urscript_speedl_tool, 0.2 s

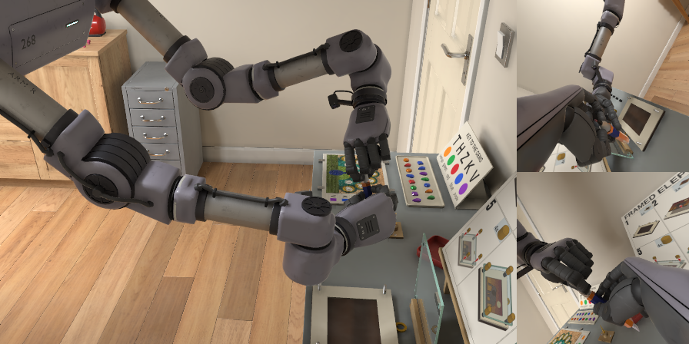R 187 518 834, 16 26 95, 95 -30 -7, 8, tips 15 34 124, 21 58 125, 5 57 125, -12 43 56, -28 40 51. L 185 495 844, 21 92 -31, 44 20 88, 2, tips 14 -34 107, 22 -57 108, 5 -44 71, -11 -40 63, -27 -38 56. Base. Camera 712, -1 49 87, 100 3 0

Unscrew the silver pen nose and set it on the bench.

speedl(in_tool([0.000, 0.000, 0.000, 0.00, 0.00, 0.00]), a=5) # right
rq_move(255) # right
set_thumb([0.000, 0.000, 0.000]) # right
set_index([0.000, 0.000, 0.000]) # right
set_middle([0.000, 0.000, 0.000]) # right
set_ring([0.000, 0.000, 0.000]) # right
set_little([0.000, 0.000, 0.000]) # right
speedl(in_tool([-0.003, 0.006, 0.000, 0.00, 0.02, -2.00]), a=5) # left
rq_move(255) # left
set_thumb([0.000, 0.000, 0.000]) # left
set_index([0.002, 0.009, -0.002]) # left
set_middle([0.000, 0.000, -0.005]) # left
set_ring([0.000, 0.000, -0.007]) # left
set_little([0.000, 0.000, -0.008]) # left
set_base([0.000, 0.000, 0.00])
